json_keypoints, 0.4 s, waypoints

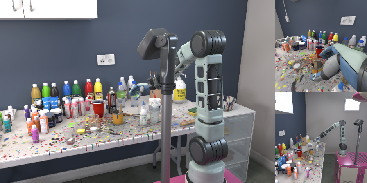R 755 119 954, -2 69 -72, 95 23 20, 58, tips 13 4 104, 18 75 105, 3 75 105, -11 74 103, -23 77 91. Camera -503 531 1358, 91 -32 -28, -33 -94 -1
{"arm": {"points": [756.7, 35.3, 1040.1, 717.3, 109.6, 945.9, 792.0, 127.5, 961.4], "thumb": [12.9, 3.6, 104.4], "index": [17.8, 74.6, 105.3], "middle": [3.4, 74.5, 105.3], "ring": [-10.9, 74.5, 102.6], "little": [-23.2, 76.6, 91.2]}}

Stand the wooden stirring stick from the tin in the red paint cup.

{"arm": {"points": [812.4, 78.3, 1021.1, 772.6, 138.3, 917.4, 845.0, 163.6, 934.0], "thumb": [13.3, 3.7, 104.8], "index": [17.8, 74.9, 105.2], "middle": [3.7, 74.3, 105.3], "ring": [-10.9, 74.9, 102.4], "little": [-22.9, 76.7, 91.4]}}
